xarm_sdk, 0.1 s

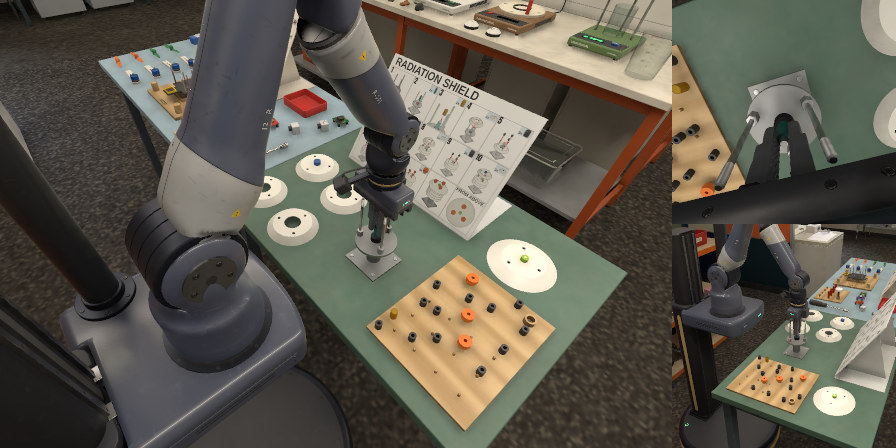R 409 2 104, 0 0 -100, 1 100 0, 13. Base. Camera 11 -330 644, 45 52 -72, 77 -64 2
arm.set_servo_cartesian([408.8, 2.4, 104.3, -179.8, -0.3, 179.5])
arm.set_gripper_position(98)
base.move(0.0, 0.0, 0.0)

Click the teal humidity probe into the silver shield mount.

arm.set_servo_cartesian([408.5, 2.6, 105.0, -179.9, -0.4, 179.5])
arm.set_gripper_position(1)
base.move(0.0, -0.1, 0.0)
